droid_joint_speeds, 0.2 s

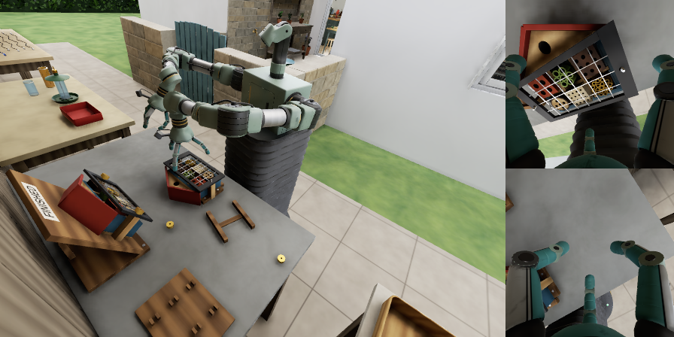R joints 102 61 -99 127 -142 98 1, 496 -309 173, 46 -10 -88, -73 -61 -32, 70, tips 0 -43 147, 37 22 147, -37 22 147. L joints 100 2 -101 88 -112 103 -27, 458 -53 127, -1 9 -100, 18 -98 -10, 142, tips 0 97 137, 84 -49 137, -84 -49 137. Torso joints 348. Base. Camera 797 693 738, -56 -54 -63, -76 64 11

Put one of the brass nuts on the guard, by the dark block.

[0.00, -0.01, 0.00, 0.00, 0.00, 0.01, 0.00, 0.50, 0.000, 0.000, 0.000, 0.000, 0.000, 0.000, 0.000, 0.000, 0.000, 0.04, 0.33, 0.14, 0.37, -0.27, -0.07, 1.05, 0.00, 0.000, -0.061, 0.040, -0.051, 0.031, 0.039, 0.061, 0.035, 0.047, 0.000, 0.000, 0.000, 0.00]
